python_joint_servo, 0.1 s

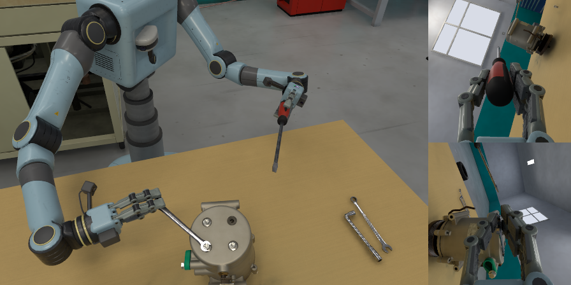R joints 25 61 51 153 -86 10, 519 -557 231, 61 78 13, 10 -23 97, 5. L joints 48 -11 57 88 -76 23, 637 -85 212, 11 -98 15, -22 -17 -96, 30. Torso joints 329. Camera 851 -938 824, -35 67 -65, 88 47 1
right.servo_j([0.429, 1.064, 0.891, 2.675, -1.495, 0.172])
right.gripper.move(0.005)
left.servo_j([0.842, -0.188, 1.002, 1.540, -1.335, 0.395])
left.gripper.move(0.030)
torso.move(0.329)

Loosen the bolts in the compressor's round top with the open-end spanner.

right.servo_j([0.420, 1.069, 0.911, 2.673, -1.469, 0.196])
right.gripper.move(0.000)
left.servo_j([0.842, -0.188, 1.001, 1.543, -1.334, 0.393])
left.gripper.move(0.001)
